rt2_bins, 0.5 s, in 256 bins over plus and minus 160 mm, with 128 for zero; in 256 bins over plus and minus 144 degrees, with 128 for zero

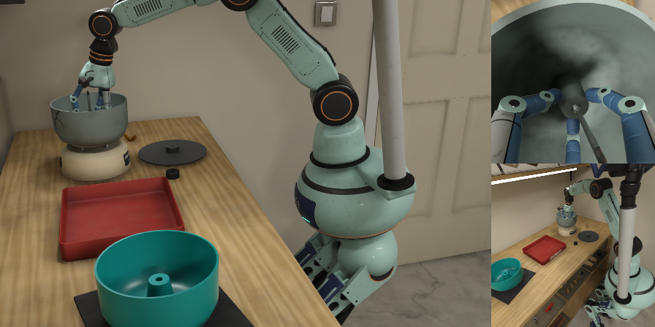R 585 -186 157, 25 -8 -97, 56 -80 21, 37, tips 0 -25 147, 23 13 147, -23 14 146. Base. Camera 568 1246 585, -26 -89 -38, -96 28 0

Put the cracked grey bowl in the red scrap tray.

0 128 128 125 128 128 128 227 128 142 122 111 118 118 145 118 118 128 128 128
